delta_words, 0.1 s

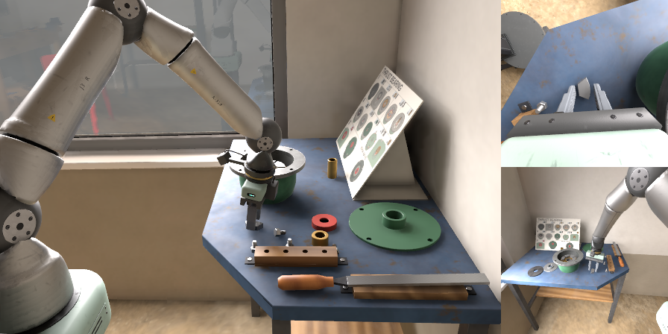R -21 530 867, -14 98 11, 28 -7 96, 34. Camera 553, -2 41 91, 100 5 0

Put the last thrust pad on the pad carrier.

R left 1 down 5 tipaway 0
